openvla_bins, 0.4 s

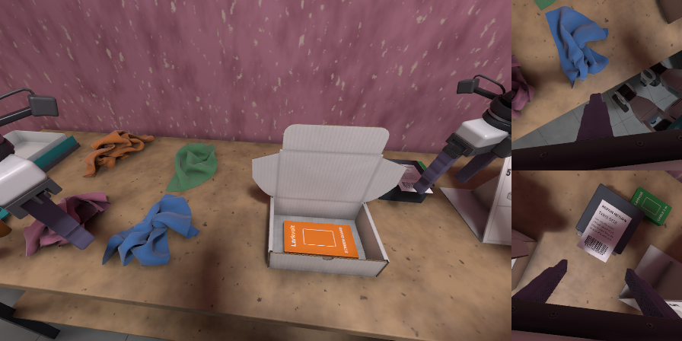R 435 26 497, 1 66 75, 96 -20 17, 110. L -284 111 349, 13 73 67, 89 20 -40, 0. Base. Head -6 40. Camera 472, 0 -76 -65

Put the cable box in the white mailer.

141 85 180 155 161 161 236 128 128 128 128 128 128 1 128 128 128 128 128
